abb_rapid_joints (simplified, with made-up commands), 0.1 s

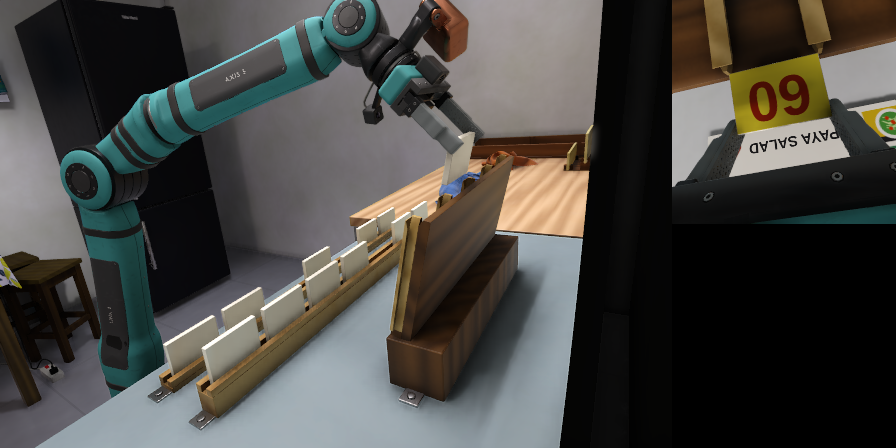R joints -27 3 72 -16 64 23, 751 288 306, 68 7 -73, -10 99 0, 86. Camera 980 -239 373, -65 70 -30, 76 65 -11
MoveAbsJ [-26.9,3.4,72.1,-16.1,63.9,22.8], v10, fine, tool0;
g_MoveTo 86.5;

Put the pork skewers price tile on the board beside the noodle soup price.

MoveAbsJ [-26.5,4.2,71.4,-15.9,63.5,22.5], v150, fine, tool0;
g_MoveTo 76.5;
